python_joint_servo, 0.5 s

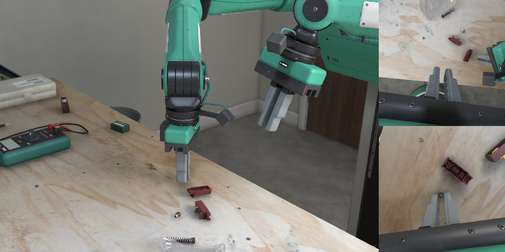R joints 93 8 -109 61 -78 73 -76, 720 -16 924, 2 2 -100, 80 60 3, 10. L joints 101 40 -94 95 -90 76 -123, 678 173 1095, 29 -15 -95, 0 -99 16, 9. Torso joints 652. Camera 1341 745 1458, -59 -70 -40, -77 64 1
right.servo_j([1.624, 0.143, -1.907, 1.068, -1.366, 1.274, -1.319])
right.gripper.move(0.010)
left.servo_j([1.767, 0.700, -1.633, 1.657, -1.574, 1.325, -2.146])
left.gripper.move(0.009)
torso.move(0.652)

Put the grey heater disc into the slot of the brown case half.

right.servo_j([1.533, 0.292, -1.715, 1.100, -1.168, 1.137, -1.247])
right.gripper.move(0.009)
left.servo_j([1.695, 0.691, -1.654, 1.723, -1.778, 1.099, -2.006])
torso.move(0.654)
